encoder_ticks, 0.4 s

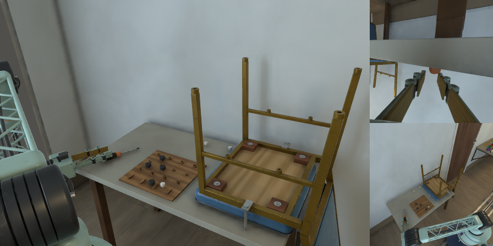R joints -18 78 93 -91 88 -6, 867 -79 51, 34 -94 -3, 94 34 4, 41. Torso joints 46. Base. Camera -447 -189 803, 87 -20 -44, -25 -97 -6
1840,2939,3108,1009,3047,1977,41,46,0,0,2048

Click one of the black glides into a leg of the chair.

1868,2840,3213,1004,2899,2265,39,46,0,0,2048
